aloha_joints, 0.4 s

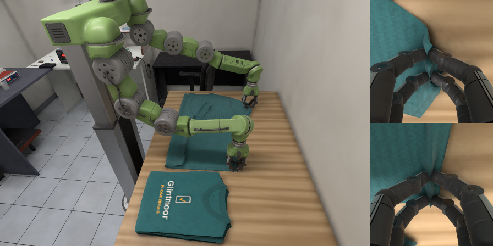R joints 6 8 40 52 138 122 133, 559 -244 18, 1 0 -100, 100 -2 1, 0, tips 18 -9 148, 18 7 149, -18 6 148, -18 -10 148. L joints 5 68 -8 14 155 87 -32, 681 247 17, 0 0 -100, 100 -2 0, 0, tips 19 3 147, 18 -13 147, -18 -9 148, -18 7 147. Torso joints 784. Base. Camera 437 -873 809, -13 76 -64, 99 11 -7
[0.083, 1.181, -0.145, 0.245, 2.702, 1.517, -0.550, 0.00, 0.019, 0.003, 0.147, 0.018, -0.013, 0.147, -0.018, -0.009, 0.148, -0.018, 0.007, 0.147, 0.098, 0.131, 0.694, 0.909, 2.405, 2.136, 2.330, 0.00, 0.018, -0.009, 0.148, 0.018, 0.007, 0.149, -0.018, 0.006, 0.148, -0.018, -0.010, 0.148, 0.784, 0.000, 0.000, 0.000]

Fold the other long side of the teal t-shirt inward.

[0.084, 1.274, -0.173, 0.113, 2.731, 1.434, -0.518, 0.00, 0.019, -0.030, 0.125, 0.018, 0.032, 0.116, -0.018, 0.036, 0.114, -0.018, -0.036, 0.113, 0.095, 0.100, 0.724, 0.934, 2.388, 2.156, 2.320, 0.00, 0.018, 0.024, 0.126, 0.018, -0.039, 0.112, -0.018, -0.039, 0.112, -0.018, 0.036, 0.113, 0.783, 0.000, 0.000, 0.000]
